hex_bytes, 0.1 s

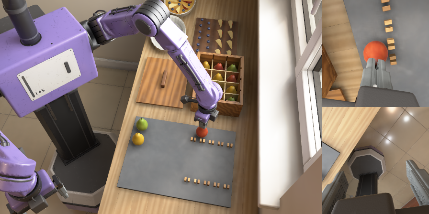R -301 806 244, 0 100 0, -80 0 -60, 94. L 162 1110 660, 0 100 0, -53 0 -85, 3. Base. Camera 1205, -1 83 56, 100 1 0

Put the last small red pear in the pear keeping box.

8008008008008008000008047FE714800800800EF2800800800
